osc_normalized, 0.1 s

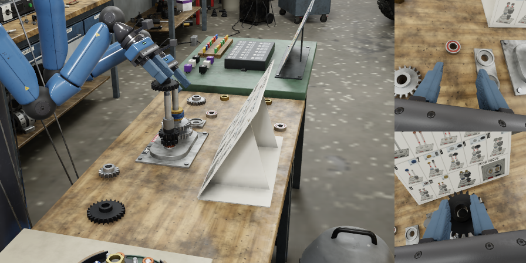R 527 21 255, 73 -9 -68, -12 -99 0, 33. L 474 337 106, 72 -15 -68, -20 -98 1, 54. Base. Camera 1013 -1299 734, -26 87 -43, 96 28 -2

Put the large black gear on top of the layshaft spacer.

[0.000, 0.000, 0.000, 0.000, 0.000, 0.000, 1.00, -0.011, 0.162, -0.034, -0.003, -0.003, 0.075, -0.15, 0.000, 0.000, 0.000]
